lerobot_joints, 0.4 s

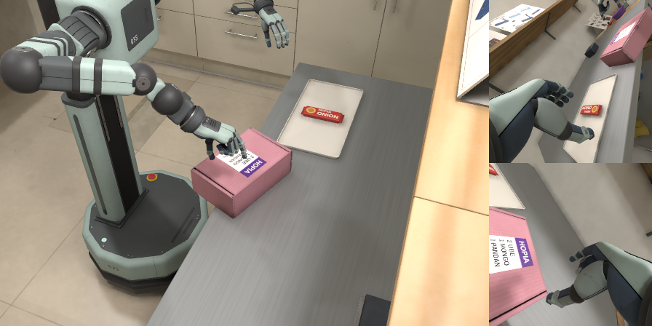R joints 142 64 34 116 35 12 -58, 530 -296 1001, 19 2 -98, 96 22 19, 45, tips 12 0 105, 13 79 106, 5 36 62, -9 34 55. L joints 136 91 40 128 25 -2 -94, 456 240 993, 32 -28 -91, -68 59 -42, 62, tips 13 -2 105, 18 -76 105, 3 -77 105, -11 -77 102. Torso joints 730. Base. Camera 893 -1061 1779, -28 67 -69, 93 38 -1
{"right_j1.pos": 141.7, "right_j2.pos": 64.3, "right_j3.pos": 34.3, "right_j4.pos": 116.4, "right_j5.pos": 35.1, "right_j6.pos": 12.4, "right_j7.pos": -58.3, "right_grip.pos": 56, "right_thumb_x.pos": 12.4, "right_thumb_y.pos": -0.1, "right_thumb_z.pos": 104.6, "right_index_x.pos": 12.6, "right_index_y.pos": 79.0, "right_index_z.pos": 105.6, "right_middle_x.pos": 5.2, "right_middle_y.pos": 36.4, "right_middle_z.pos": 62.3, "right_ring_x.pos": -8.7, "right_ring_y.pos": 33.9, "right_ring_z.pos": 55.4, "left_j1.pos": 136.0, "left_j2.pos": 90.6, "left_j3.pos": 40.1, "left_j4.pos": 127.8, "left_j5.pos": 25.1, "left_j6.pos": -2.1, "left_j7.pos": -94.2, "left_grip.pos": 77, "left_thumb_x.pos": 13.0, "left_thumb_y.pos": -2.0, "left_thumb_z.pos": 104.6, "left_index_x.pos": 17.7, "left_index_y.pos": -76.4, "left_index_z.pos": 105.2, "left_middle_x.pos": 3.0, "left_middle_y.pos": -76.6, "left_middle_z.pos": 105.2, "left_ring_x.pos": -10.6, "left_ring_y.pos": -76.7, "left_ring_z.pos": 102.0, "t1.pos": 730.1, "forward.pos": 0.0, "left.pos": 0.0, "turn_left.pos": 0.0}

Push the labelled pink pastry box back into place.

{"right_j1.pos": 143.7, "right_j2.pos": 67.8, "right_j3.pos": 32.4, "right_j4.pos": 124.7, "right_j5.pos": 34.3, "right_j6.pos": 6.8, "right_j7.pos": -73.6, "right_grip.pos": 56, "right_thumb_x.pos": 12.4, "right_thumb_y.pos": 0.0, "right_thumb_z.pos": 104.6, "right_index_x.pos": 12.6, "right_index_y.pos": 78.9, "right_index_z.pos": 105.6, "right_middle_x.pos": 5.2, "right_middle_y.pos": 36.4, "right_middle_z.pos": 62.4, "right_ring_x.pos": -8.7, "right_ring_y.pos": 33.9, "right_ring_z.pos": 55.5, "left_j1.pos": 135.9, "left_j2.pos": 90.5, "left_j3.pos": 40.1, "left_j4.pos": 127.7, "left_j5.pos": 25.0, "left_j6.pos": -2.1, "left_j7.pos": -94.2, "left_grip.pos": 77, "left_thumb_x.pos": 12.9, "left_thumb_y.pos": -2.3, "left_thumb_z.pos": 104.6, "left_index_x.pos": 17.7, "left_index_y.pos": -76.5, "left_index_z.pos": 105.2, "left_middle_x.pos": 3.1, "left_middle_y.pos": -76.8, "left_middle_z.pos": 105.2, "left_ring_x.pos": -10.6, "left_ring_y.pos": -76.8, "left_ring_z.pos": 102.0, "t1.pos": 730.1, "forward.pos": -0.1, "left.pos": 0.0, "turn_left.pos": 0.0}
